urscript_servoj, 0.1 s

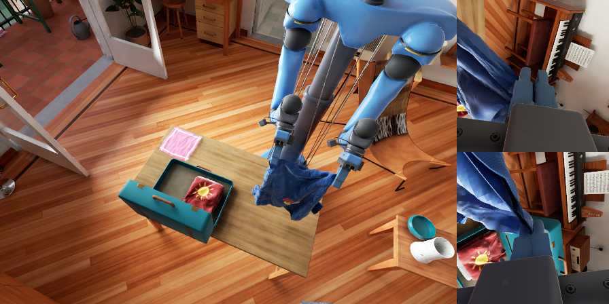R joints -13 23 131 -6 -106 -83, 585 -123 518, 74 7 -67, 67 0 74, 3. L joints -14 23 131 -6 -105 97, 585 117 519, 74 -7 -66, 66 0 75, 8. Torso joints 836. Base. Camera 1084 -144 1310, -50 -17 -85, -38 92 4
servoj([-0.2251, 0.3929, 2.2866, -0.1020, -1.8432, -1.4441]) # right
rq_move(246) # right
servoj([-0.2375, 0.3935, 2.2863, -0.1067, -1.8371, 1.6991]) # left
rq_move(235) # left
set_torso([0.836])
set_base([0.000, 0.000, 0.0000])

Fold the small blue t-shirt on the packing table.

servoj([-0.2250, 0.3926, 2.2874, -0.1018, -1.8433, -1.4443]) # right
rq_move(239) # right
servoj([-0.2375, 0.3939, 2.2868, -0.1064, -1.8385, 1.6993]) # left
rq_move(239) # left
set_base([0.000, 0.000, 0.0001])
